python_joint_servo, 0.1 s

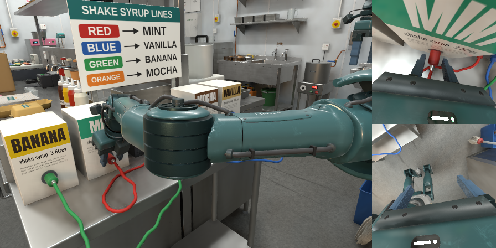R joints 143 63 -96 116 -48 115 -119, 288 -271 305, 0 0 -100, 0 -100 0, 110. L joints 106 76 -112 84 84 -55 23, 546 526 60, 51 9 -86, 20 -98 2, 40. Torso joints 374. Base. Camera -103 660 390, 80 -49 -34, -52 -85 -2
right.servo_j([2.492, 1.103, -1.671, 2.021, -0.839, 2.011, -2.075])
right.gripper.move(0.110)
left.servo_j([1.848, 1.327, -1.951, 1.467, 1.467, -0.954, 0.394])
left.gripper.move(0.040)
torso.move(0.374)
base.move(0.000, 0.000, 0.000)

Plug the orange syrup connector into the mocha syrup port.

right.servo_j([2.493, 1.105, -1.670, 2.023, -0.838, 2.012, -2.074])
left.servo_j([1.877, 1.355, -1.936, 1.509, 1.449, -0.998, 0.415])
left.gripper.move(0.037)
